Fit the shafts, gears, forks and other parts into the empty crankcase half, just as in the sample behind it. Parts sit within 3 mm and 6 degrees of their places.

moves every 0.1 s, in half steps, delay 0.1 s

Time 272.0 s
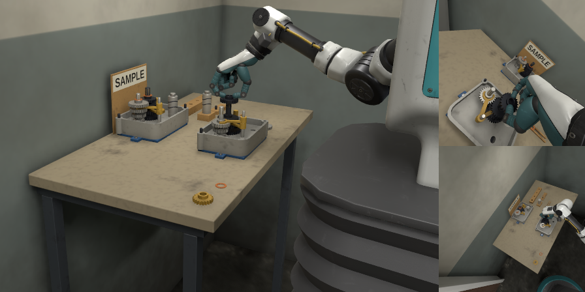C521 R510588553497600494401498515008t519531607i519562609m506545563r490543556l478542551e586555494

hold
hold
hold
R502512496
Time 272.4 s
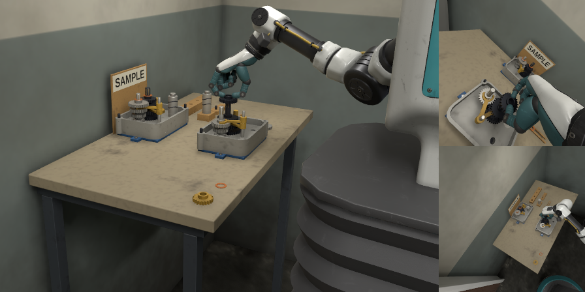C521 R510588553497600494401498515008t519531607i519562609m506545563r490543556l478542551e585555494

R502530496499500499500
R502536496
R500528497
R500520497
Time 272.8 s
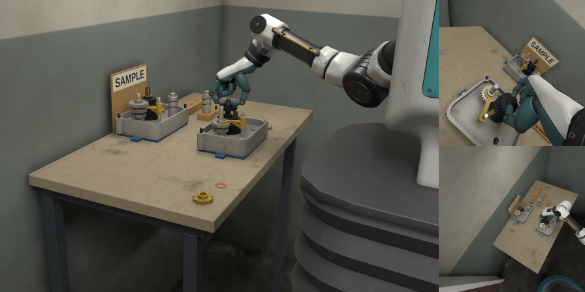C521 R510595553498600493401499515008t519531607i519562609m506545563r490543556l478542551e584557492

R500510497
R502502496
hold
R500496497
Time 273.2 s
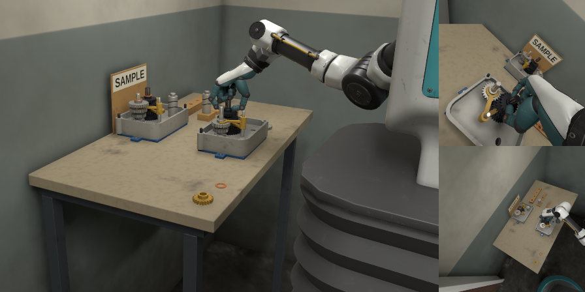C521 R510597553498600493401499515008t519531607i519562609m506545563r490543556l478542551e584557492

hold
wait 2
Rt501510496i501490495
Rt500500501i500499500
Rt500498500i500502500
